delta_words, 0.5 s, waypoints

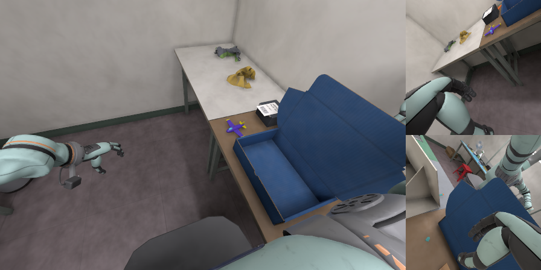R 546 307 280, -1 100 0, -80 -1 -60, 31, tips 13 17 105, 17 61 105, 4 61 105. L -285 447 226, -1 100 0, -44 -1 -90, 58, tips 12 -4 104, 18 -75 106, 3 -75 106. Base. Head -19 46. Camera 1379, 3 79 61, 100 -3 0

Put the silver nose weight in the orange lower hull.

R right 55 down 142 near 84 ccw 13 tipright 1 open 1t500499500i500501500m500500500 L close 1t500500500i500500500m500500500 B500500500
